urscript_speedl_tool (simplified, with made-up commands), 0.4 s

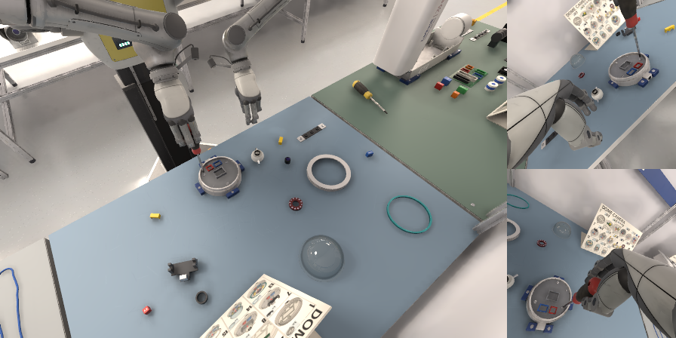R -186 494 474, 0 100 -1, 34 -1 -94, 26, tips 15 28 134, 26 69 135, 7 71 135, -11 65 132. L -48 612 675, 0 100 0, -40 0 92, 42, tips 14 -22 134, 26 -80 135, 7 -80 135, -11 -44 71. Base. Camera 705, -3 81 59, 100 4 0

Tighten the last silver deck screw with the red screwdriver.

right: speedl(in_tool([-0.006, -0.007, 0.006, 0.02, 0.02, -2.05]), a=5)
right: rq_move(228)
right: set_thumb([0.000, 0.000, 0.000])
right: set_index([0.000, 0.000, 0.000])
right: set_middle([0.000, 0.000, 0.000])
right: set_ring([0.000, 0.000, 0.000])
left: speedl(in_tool([0.002, 0.000, 0.000, 0.00, 0.00, 0.00]), a=5)
left: rq_move(152)
left: set_thumb([0.000, 0.000, 0.000])
left: set_index([0.000, 0.000, 0.000])
left: set_middle([0.000, 0.000, 0.000])
left: set_ring([0.000, 0.000, 0.000])
set_base([0.000, 0.000, 0.000])
